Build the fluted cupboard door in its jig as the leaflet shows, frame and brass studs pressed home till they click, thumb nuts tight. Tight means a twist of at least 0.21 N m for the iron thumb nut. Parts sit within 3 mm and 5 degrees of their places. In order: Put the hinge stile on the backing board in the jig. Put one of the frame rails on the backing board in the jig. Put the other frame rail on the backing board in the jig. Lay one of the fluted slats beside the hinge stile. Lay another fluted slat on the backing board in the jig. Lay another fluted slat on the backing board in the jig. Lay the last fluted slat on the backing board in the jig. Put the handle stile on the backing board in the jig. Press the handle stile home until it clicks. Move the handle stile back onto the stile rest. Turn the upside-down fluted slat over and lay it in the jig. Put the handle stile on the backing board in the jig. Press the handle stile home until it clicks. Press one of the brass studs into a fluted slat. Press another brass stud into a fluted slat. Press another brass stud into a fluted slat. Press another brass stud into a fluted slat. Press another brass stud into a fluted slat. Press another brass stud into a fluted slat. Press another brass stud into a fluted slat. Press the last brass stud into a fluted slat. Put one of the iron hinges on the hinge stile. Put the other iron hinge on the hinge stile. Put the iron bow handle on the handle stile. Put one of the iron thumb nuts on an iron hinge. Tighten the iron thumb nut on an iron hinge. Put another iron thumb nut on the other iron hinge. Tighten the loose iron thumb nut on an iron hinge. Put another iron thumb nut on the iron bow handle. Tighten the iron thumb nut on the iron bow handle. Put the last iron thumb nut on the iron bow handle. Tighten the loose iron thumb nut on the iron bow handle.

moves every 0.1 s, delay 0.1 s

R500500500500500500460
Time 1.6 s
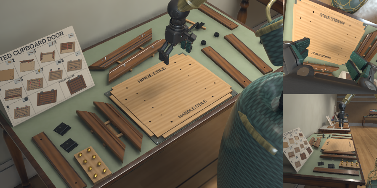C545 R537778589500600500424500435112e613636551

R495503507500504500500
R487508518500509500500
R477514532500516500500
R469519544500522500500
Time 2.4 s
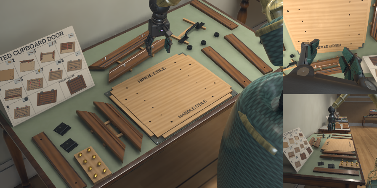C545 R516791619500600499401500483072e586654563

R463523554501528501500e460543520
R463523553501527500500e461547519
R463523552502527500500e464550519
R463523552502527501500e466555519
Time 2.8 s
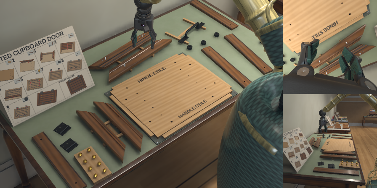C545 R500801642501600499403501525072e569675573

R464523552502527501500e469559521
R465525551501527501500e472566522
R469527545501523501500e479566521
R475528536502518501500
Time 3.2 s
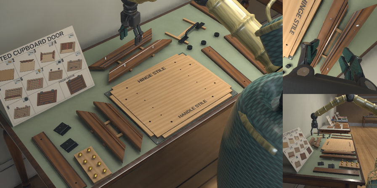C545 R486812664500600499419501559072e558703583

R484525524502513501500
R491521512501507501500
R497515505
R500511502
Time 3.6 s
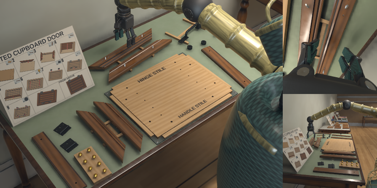C545 R481821671500600499427501569072e555719587

R500507500
R500504500
hold
hold
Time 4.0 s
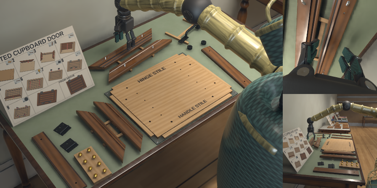C545 R481824671500600500427500569072e555720587

hold
hold
R500507500
R501515500
R501520500
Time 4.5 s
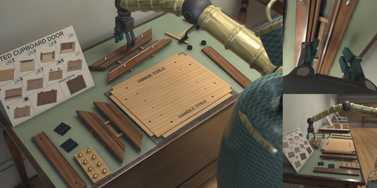C545 R481827671500600500427500569072e554722588

R501519500
R501514500
R500507500
R500504499
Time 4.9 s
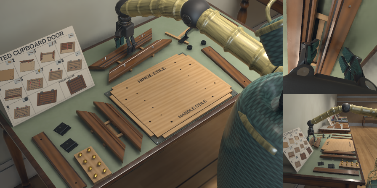C545 R481833671500600500427500569072e554726589

hold
hold
R500499500500501500474
hold
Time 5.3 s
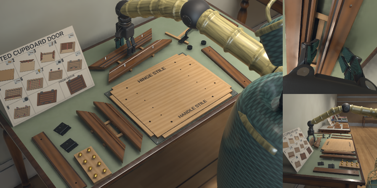C545 R481833671500600500428500569071e554727588

hold
hold
R500498499
R500488499
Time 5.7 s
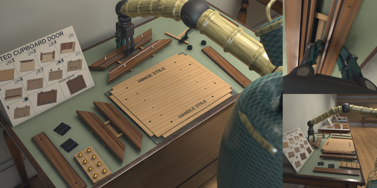C545 R481833671500600500428500569058e554726588

R502475498
R510466487
R519465473500502500500
R526475463500503500500
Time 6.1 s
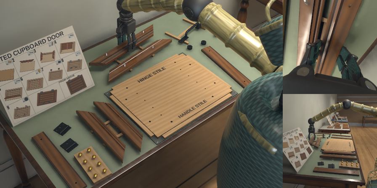C545 R486822665499600500429499570058e556709584

R530486458500503500500
R532495456499504499500
R533498455499504499500
R532499455499503499500
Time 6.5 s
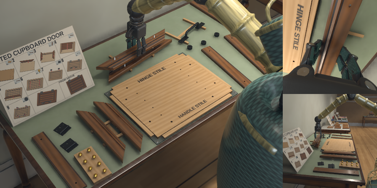C545 R499819647499600501433499574058e559687572

R532499456499503499500
R530501459499503499500
R526503464499503499500
R519506474500502500500e505487492
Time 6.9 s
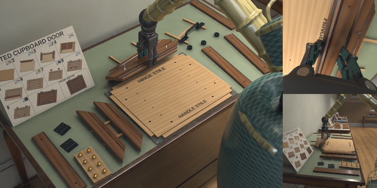C545 R512820629499600500436499577058e562674563

R511508483500501500500e503495498
R506508492
R502506498
R500504499
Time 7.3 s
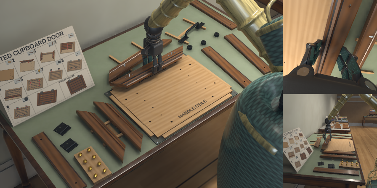C545 R515823625499600500437499578058e562674563

R500502499
R500500500
hold
R500499500
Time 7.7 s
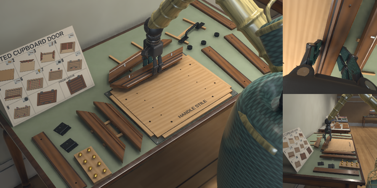C545 R515824625499600500437499578058e562674563

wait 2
R500501500500501500500
R500503500499501499500
R500504500
R500505499
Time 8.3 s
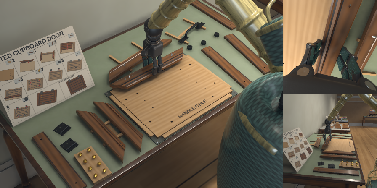C545 R515825625500600499438500578058e561676564

R500504499
R500503500
R500503500
R500504500
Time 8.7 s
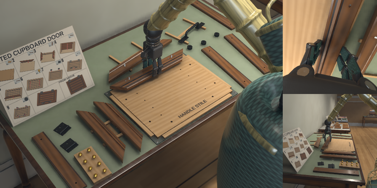C545 R515828625500600499438501578058e560677565

R500503500
R500503500
R500503499
R500504499
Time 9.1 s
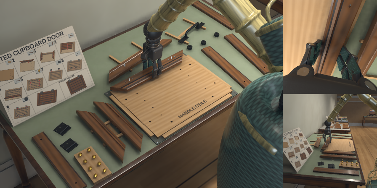C545 R515830625500600499438501578058e560678565

R500504500
R500504500
R500504499
R500505499
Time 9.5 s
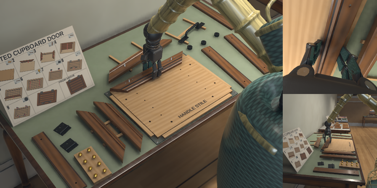C545 R515831625500600500438500578058e559679566

R500507499
R500508499
R501510499
R501512499
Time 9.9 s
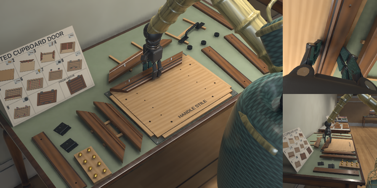C545 R515831625500600500437500578058e559680566

R500513499
R500500500
hold
hold
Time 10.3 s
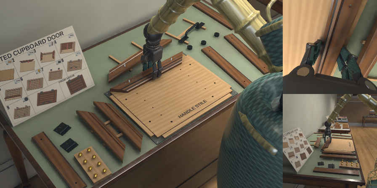C545 R515832625500600500437500578058e559679566

hold
hold
hold
R500500499500501500510
R500500499500501500509
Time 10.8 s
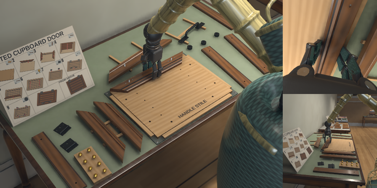C545 R515832625500600500437500578058e559679566

hold
R500500500500500500500
R500494500
R500482499
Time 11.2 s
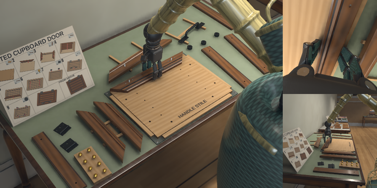C545 R515831625500600500438500578067e560679565

R495473489500495500505
R485471473500487500500
R477478458500480500500
R472487448500475500500
